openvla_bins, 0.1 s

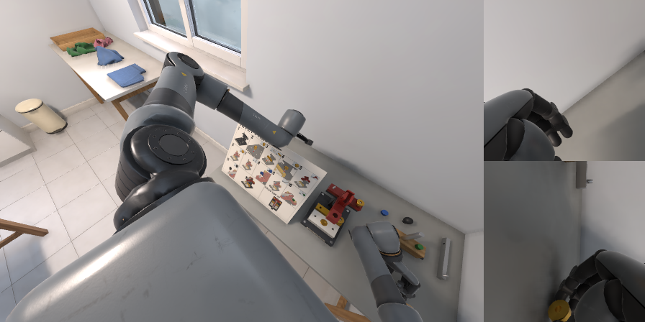R 527 461 572, -29 95 14, 92 31 -22, 18, tips 16 29 123, 25 67 125, 6 61 123, -13 40 61. L 199 -98 750, -17 49 86, -50 70 -50, 35, tips 16 -21 124, 26 -72 125, 6 -73 125, -13 -40 67. Base. Head 50 55. Camera 1534, 0 -57 -82

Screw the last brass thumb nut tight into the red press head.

128 127 127 128 128 128 8 128 129 128 128 128 128 128 128 128 128 128 127 128 128 128 128 128 128 91 128 128 128 128 128 128 128 128 128 128 128 128 128 128 128 128 128
